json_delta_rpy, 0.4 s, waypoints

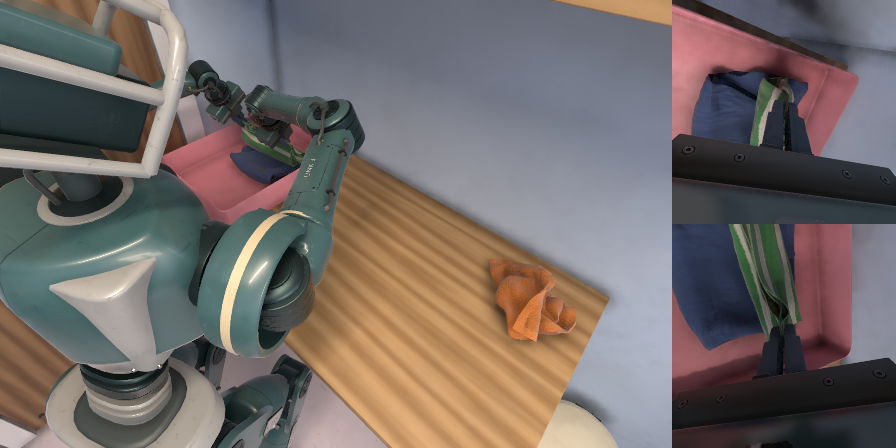R 622 65 884, 52 5 -85, 83 -26 50, 4. L 672 239 883, 49 -7 -87, 83 -26 49, 4. Base. Camera -165 -384 1475, 65 23 -72, 36 -93 2

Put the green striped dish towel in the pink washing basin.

{"right": {"position": {"x": -7.1, "y": 1.3, "z": -7.5}, "rotation": {"roll": -0.4, "pitch": 0.3, "yaw": -0.5}, "grip": 0.03}, "left": {"position": {"x": -7.0, "y": 2.7, "z": -7.3}, "rotation": {"roll": 0.1, "pitch": 0.0, "yaw": 0.1}, "grip": 0.02}, "base": {"forward": 0.2, "left": 0.0, "turn_left": 0.0}}
